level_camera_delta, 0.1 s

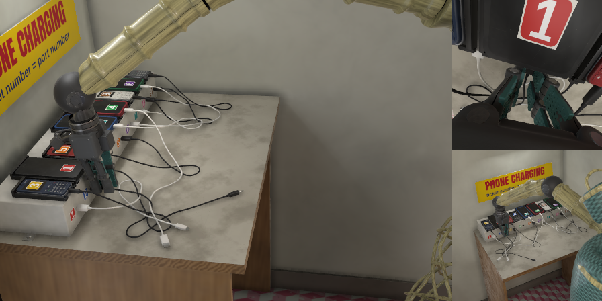R -309 745 1094, 11 99 -1, 17 -1 98, 15. Base. Camera 802, -2 52 85, 100 4 0

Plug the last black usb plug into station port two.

R487501502500500503485 B500500500
